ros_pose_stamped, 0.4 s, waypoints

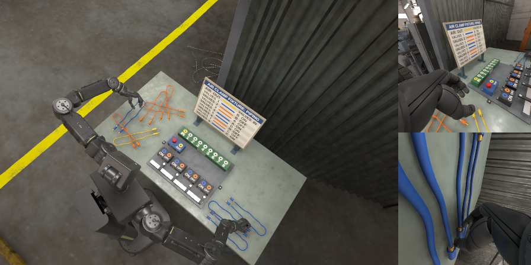R 522 -541 2, 22 -77 -60, 96 28 0, 14, tips 12 20 104, 13 57 105, 5 37 62, -8 34 56, -18 33 50. L 372 421 283, -15 -55 -82, -97 26 0, 24, tips 13 -21 104, 18 -58 105, 3 -58 105, -10 -58 102, -23 -60 92. Base. Camera 85 -353 1652, 32 28 -90, 79 -61 10
right_pose: {position: {x: 0.5222, y: -0.5414, z: 0.0020}, orientation: {x: 0.537, y: 0.715, z: -0.269, w: 0.357}}
right_gripper: {position: 0.0141}
right_thumb: {thumb_x: 0.0125, thumb_y: 0.0204, thumb_z: 0.1043}
right_index: {index_x: 0.0127, index_y: 0.0574, index_z: 0.1053}
right_middle: {middle_x: 0.0052, middle_y: 0.0369, middle_z: 0.0624}
right_ring: {ring_x: -0.0083, ring_y: 0.0339, ring_z: 0.0557}
right_little: {little_x: -0.0178, little_y: 0.0326, little_z: 0.0504}
left_pose: {position: {x: 0.3722, y: 0.4214, z: 0.2826}, orientation: {x: 0.581, y: -0.757, z: 0.182, w: 0.237}}
left_gripper: {position: 0.0243}
left_thumb: {thumb_x: 0.0126, thumb_y: -0.0209, thumb_z: 0.1044}
left_index: {index_x: 0.0176, index_y: -0.0580, index_z: 0.1054}
left_middle: {middle_x: 0.0035, middle_y: -0.0576, middle_z: 0.1053}
left_ring: {ring_x: -0.0104, ring_y: -0.0583, ring_z: 0.1022}
left_little: {little_x: -0.0232, little_y: -0.0602, little_z: 0.0915}
base: {forward: 0.0000, left: 0.0000, turn_left: 0.000}

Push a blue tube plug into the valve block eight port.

right_pose: {position: {x: 0.5227, y: -0.5420, z: -0.0001}, orientation: {x: 0.536, y: 0.715, z: -0.268, w: 0.359}}
right_gripper: {position: 0.0035}
right_thumb: {thumb_x: 0.0125, thumb_y: 0.0278, thumb_z: 0.1043}
right_index: {index_x: 0.0128, index_y: 0.0489, index_z: 0.1054}
right_middle: {middle_x: 0.0051, middle_y: 0.0368, middle_z: 0.0625}
right_ring: {ring_x: -0.0085, ring_y: 0.0336, ring_z: 0.0547}
right_little: {little_x: -0.0179, little_y: 0.0326, little_z: 0.0494}
left_pose: {position: {x: 0.3718, y: 0.4216, z: 0.2823}, orientation: {x: 0.581, y: -0.757, z: 0.182, w: 0.236}}
left_gripper: {position: 0.0236}
left_thumb: {thumb_x: 0.0128, thumb_y: -0.0211, thumb_z: 0.1047}
left_index: {index_x: 0.0176, index_y: -0.0586, index_z: 0.1056}
left_middle: {middle_x: 0.0035, middle_y: -0.0578, middle_z: 0.1054}
left_ring: {ring_x: -0.0105, ring_y: -0.0598, ring_z: 0.1022}
left_little: {little_x: -0.0231, little_y: -0.0605, little_z: 0.0915}
